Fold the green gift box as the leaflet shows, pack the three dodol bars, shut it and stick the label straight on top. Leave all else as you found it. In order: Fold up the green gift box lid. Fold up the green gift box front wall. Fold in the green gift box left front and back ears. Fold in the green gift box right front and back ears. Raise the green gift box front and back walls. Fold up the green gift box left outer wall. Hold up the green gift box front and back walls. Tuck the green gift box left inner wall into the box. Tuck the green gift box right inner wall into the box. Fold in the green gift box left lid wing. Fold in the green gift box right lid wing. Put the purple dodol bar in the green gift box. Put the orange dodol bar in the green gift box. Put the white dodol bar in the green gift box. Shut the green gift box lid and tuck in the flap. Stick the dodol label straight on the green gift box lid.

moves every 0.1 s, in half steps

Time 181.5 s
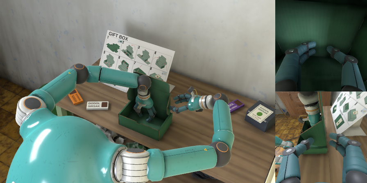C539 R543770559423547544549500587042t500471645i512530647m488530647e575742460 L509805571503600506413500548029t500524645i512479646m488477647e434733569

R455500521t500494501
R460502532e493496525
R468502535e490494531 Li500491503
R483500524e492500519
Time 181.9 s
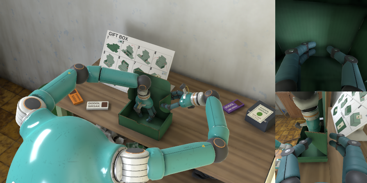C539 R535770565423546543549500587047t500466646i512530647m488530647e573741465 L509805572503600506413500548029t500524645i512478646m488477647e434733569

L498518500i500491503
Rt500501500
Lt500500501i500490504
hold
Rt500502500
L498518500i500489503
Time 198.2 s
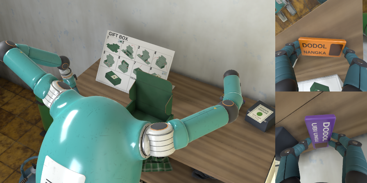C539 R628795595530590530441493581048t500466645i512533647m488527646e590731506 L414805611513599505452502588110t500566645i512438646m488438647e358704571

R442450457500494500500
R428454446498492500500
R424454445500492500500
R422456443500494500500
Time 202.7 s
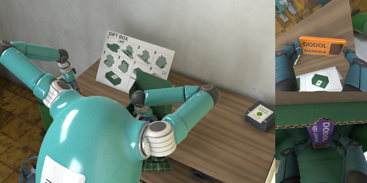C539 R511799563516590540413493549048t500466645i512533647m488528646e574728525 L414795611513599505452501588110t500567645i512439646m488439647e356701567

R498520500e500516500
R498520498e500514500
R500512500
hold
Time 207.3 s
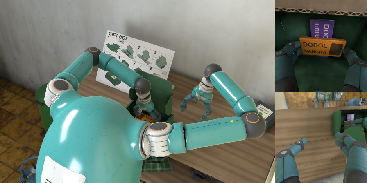C539 R564763539475597499418479553077t500453646i512546647m488546647e601711467 L511800563509599511415502553110t500567645i512440646m488439647e446731600

hold
L500502500t500495502i500504501m500503501
Lt500499500i500499500m500499500
Lt500501500i500498500m500498500
Lt500502500i500497500m500497500
Lt500504500i500496500m500496500
Lt500507500i500490500m500492500
Lt500505500i500491501m500492500
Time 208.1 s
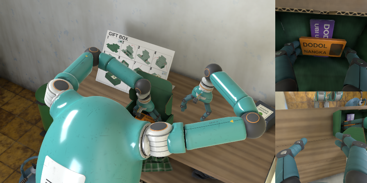C539 R564764539475597499418479553077t500453646i512546647m488546647e601711467 L511801563509599511415502553122t500572645i512433646m488433647e447731600

Lt500502501
hold
Lt500499500
L500494500t500499500
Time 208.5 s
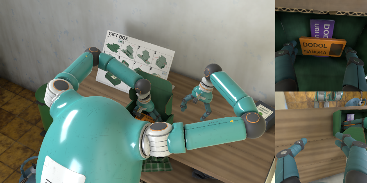C539 R564764539475597499418479553077t500453646i512546647m488546647e601711467 L511801563509599511415502553126t500575646i512427647m488427647e447731600

L500484500
L500464500e502472500
L500442500e502458500
L500430500
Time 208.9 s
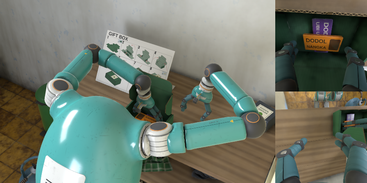C539 R564764539475597499418479553077t500453646i512546647m488546647e601711467 L511793563509599511415502553126t500574645i512427647m488427647e447726600

L498426500
L479442494500502500500
L441472485500508502500
L416492497500518502500
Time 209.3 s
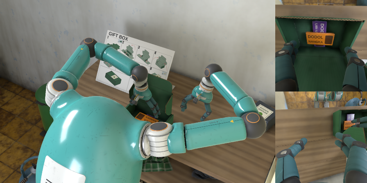C539 R564764539475597499418479553077t500453646i512546647m488546647e601711467 L505781562509599511417501555126t500574645i512427647m488427647e442719602

L409498524500528500500
L411500544500536500500e378488511
L413500555500542500500
L415502557500544500500
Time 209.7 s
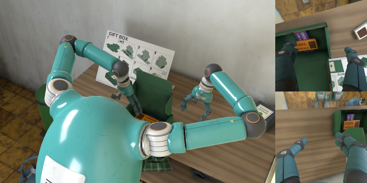C539 R564763539475597499418479553077t500453646i512546647m488546647e601711467 L486781570512599508434502575126t500574645i512427647m488427647e416717604

R500500500 L417508557500544502500
L417510557500542502500
L415512555500542500500
L414516551502540500500
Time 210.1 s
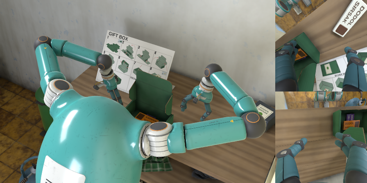C539 R564763539475597499418479553077t500453646i512546647m488546647e601711467 L468783582514599503461503592126t500574645i512427647m488427647e388714597

L412522549502538500500
L418526545500536500500
L429528540500534502500
L442528532502530502500
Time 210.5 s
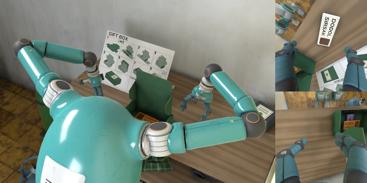C539 R564763539475597499418479553077t500453646i512546647m488546647e601711467 L450788592514599499487503599126t500574645i512427647m488427647e370711586

L459522522502522500500
L474514513500514500500
L489506505
L498502502
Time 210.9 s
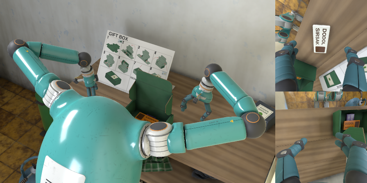C539 R564763539475597499418479553077t500453646i512546647m488546647e601711467 L444791595514599497499503600126t500574645i512427647m488427647e367709582

L500502500
hold
L500500500
hold
hold
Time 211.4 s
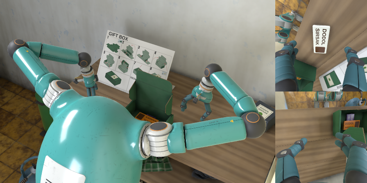C539 R564763539475597499418479553077t500453646i512546647m488546647e601711467 L444792595514599498498503600126t500574645i512427647m488427647e367709583

L504518496t500491500i500508500m500508500
L509538495t500488500i500512500m500512500
L509544495500502500500t500489500i500511500m500511500
L509540495t500492499i500510499m500510499e516514516
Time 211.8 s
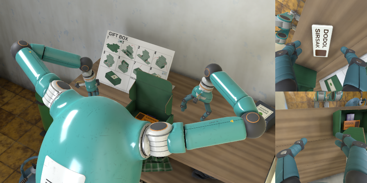C539 R564764539475597499418479553077t500453646i512546647m488546647e601711467 L445799594514599497499503600106t500562646i512439647m488439647e369713585

L506532497t500494500i500511500m500511500
L504522498t500494500i500511500m500511500
L502522500t500494500i500512500m500512500
L502520500t500493500i500504500m500504500
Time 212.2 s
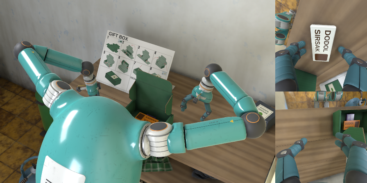C539 R564763539475597499418479553077t500453646i512546647m488546647e601711467 L446805594514599498499503600085t500555646i512452647m488453647e371715587

L500512500t500492500i500505500m500505500
Lt500492500i500504500m500503500
Lt500501500i500503500m500502500
L500506500t500498500i500507500m500505499
Lt500494500i500510500m500508499
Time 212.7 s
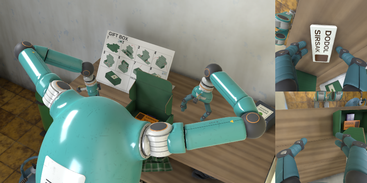C539 R564763539475597499418479553077t500453646i512546647m488546647e601711467 L446805594514599497499503600078t500550646i512453646m488456647e371716588

L500504500t500493500i500511500
L500502502t500492500i500511500m500506500
Lt500493500i500510500m500505500
Lt500493500i500509500m500506500
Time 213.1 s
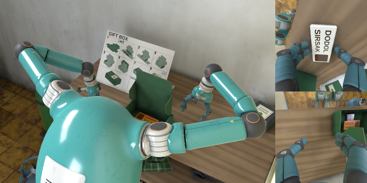C539 R564764539475597499418479553077t500453646i512546647m488546647e601711467 L447805594514599497499503600064t500543645i512461646m488464646e371716588

Lt500493500i500509500m500507500
Lt500493499i500509500m500507500
Lt500493499i500509500m500506500
Lt500493499i500509499m500507499
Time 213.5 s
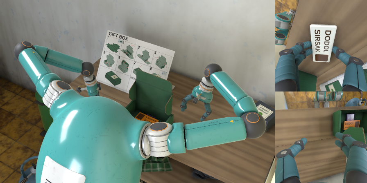C539 R564763539475597499418479553077t500453646i512546647m488546647e601711467 L447805594514599497499503600052t500538645i512467646m488469646e371716588

Li500508500
Lm500508499
Lt500493499
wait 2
L498488502
L498472502
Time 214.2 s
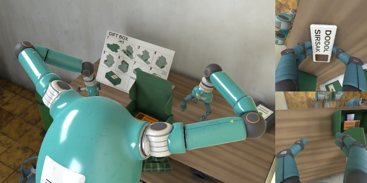C539 R564764539475597499418479553077t500453646i512546647m488546647e601711467 L446804594514599497499503600051t500537645i512469647m488470647e371715587

L500454500
L504438496500498500500
L522426484500488500500
L542420470500480500500
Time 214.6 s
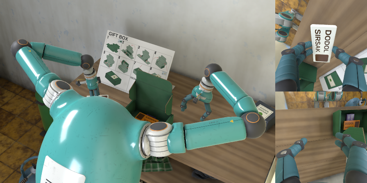C539 R564763539475597499418479553077t500453646i512546647m488546647e601711467 L448791592514599498495502600050t500538645i512469647m488470647e369711585

L550420463500476500500
L553418462500474500500
L553420460498472500500
L553422460498472500500e553478530
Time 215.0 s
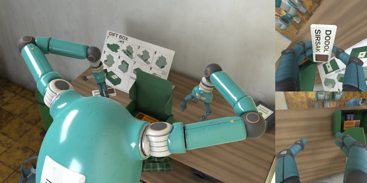C539 R564763539475597499418479553077t500453646i512546647m488546647e601711467 L459774584514599501476502597051t500538645i512469647m488470647e377708590

L557424458498472500500
L561430455498470500500
L566442451498466500500
L572454448500466500500
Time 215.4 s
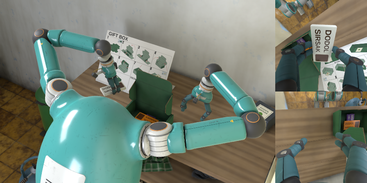C539 R564763539475597499418479553077t500453646i512546647m488546647e601711467 L472759575513599504454502589051t500538645i512469647m488470647e395703598

L580476447500466500500
L584502449498464498500e621486516
Re498494500 L581530459498466498500e616498507
L578550468498468500500e608514504
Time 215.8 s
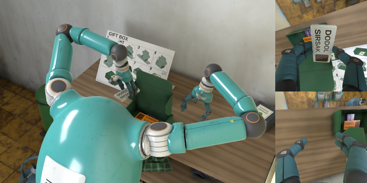C539 R564764539475597499418479553077t500453646i512546647m488546647e601711467 L490758564511599508433502574051t500538645i512469647m488470647e422701601

L572566482498472500500e595530499
L567574493500474498500
L558572502500478498500
L548562505500482498500
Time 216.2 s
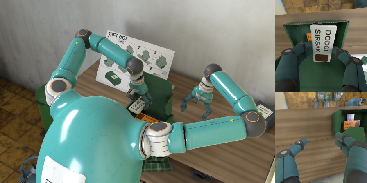C539 R564764539475597499418479553077t500453646i512546647m488546647e601710467 L505773562510599510420502560051t500538645i512469647m488470647e440708601

L534548506500486498500
L524532505500492498500
L514516504500496500500
L504506502
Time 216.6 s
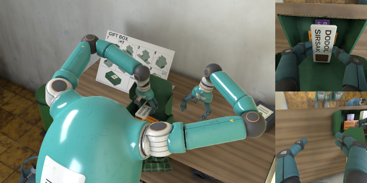C539 R564763539475597499418479553077t500453646i512546647m488546647e601710467 L511781562509599511415502553051t500538645i512469647m488470647e446713600

hold
hold
hold
L500530500
L500558502
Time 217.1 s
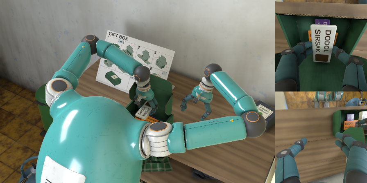C539 R564763539475597499418479553077t500453646i512546647m488546647e601710467 L511784563509599511415502553051t500538645i512469647m488470647e446715600

L500560502
L500548502e504524500
L500538500e502516500
L500528500
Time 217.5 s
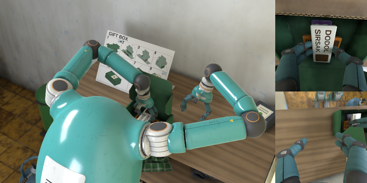C539 R564763539475597499418479553077t500453646i512546647m488546647e601710467 L510795563509599510415502553051t500538645i512469647m488470647e447721600

L500514500
hold
hold
L500500500t500495500i500505499m500506499
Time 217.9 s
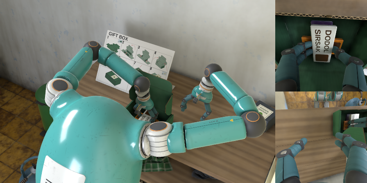C539 R564763539475597499418479553077t500453646i512546647m488546647e601710467 L510797563509599510415502553050t500538645i512470647m488470647e447723600

Lt500498500i500502500m500502500
Lt500501500i500499500m500499500
Lt500502500i500497500m500497500
Lt500503500i500496500m500496500
Lt500504500i500495500m500495500
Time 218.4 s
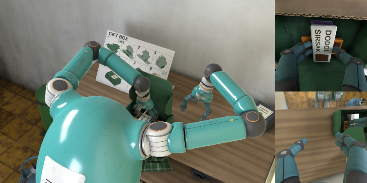C539 R564763539475597499418479553077t500453646i512546647m488546647e601710467 L510797563509599510415502553056t500541645i512467647m488467647e447723600

Lt500510500i500486500m500486500
Lt500507500
Lt500504500
hold
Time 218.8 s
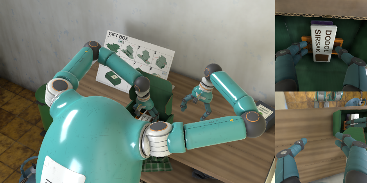C539 R564763539475597499418479553077t500453646i512546647m488546647e601710467 L510797563509599510415502553076t500548646i512455647m488455647e447723600

L500498500
L500490500
L500480500
L500464500
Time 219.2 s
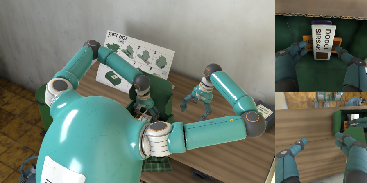C539 R564763539475597499418479553077t500453646i512546647m488546647e601710467 L510794563509599510415502553077t500548646i512454647m488454647e447721600

L500450500
L500440500
L492438499
L462444496496498500500
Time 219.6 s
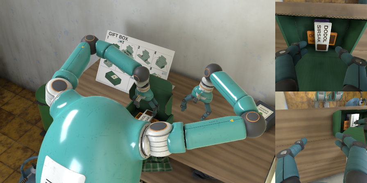C539 R564763539475597499418479553077t500453646i512546647m488546647e601710467 L509781563509599510415503553077t500548646i512454647m488454647e445714600

L428452496494498499500
L409462508492500499500e402472513
L405470524488502501500e380476509
L408474534484500500500
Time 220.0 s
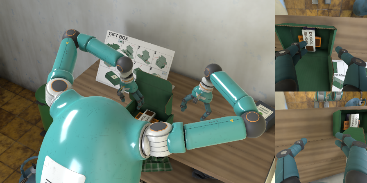C539 R564763539475597499418479553077t500453646i512546647m488546647e601710467 L489773566510599503415507553077t500548646i512454647m488454647e424709603

L409474540482500500500
L414472547480500500500
L423470558480500500500
L439476576484500500500
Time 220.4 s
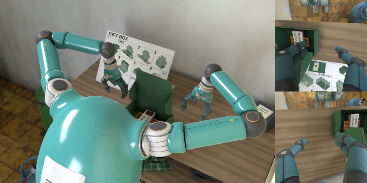C539 R564763539475597499418479553077t500453646i512546647m488546647e601710467 L472767577511599488415515551077t500548646i512454647m488454647e395707599

L454486587486500500500
L468492587488500501500
L479494580490500501500
L487496563492502501500e500500500
